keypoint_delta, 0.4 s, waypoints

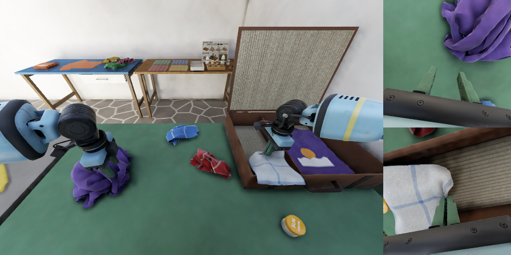R 336 453 350, -1 100 -5, -1 5 100, 3. L -279 406 246, 0 100 -1, -19 1 98, 44. Base. Head 0 41. Camera 1375, 0 66 75, 100 0 0

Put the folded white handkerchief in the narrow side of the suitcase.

R500543543499498487499500478 L500500500 E500500
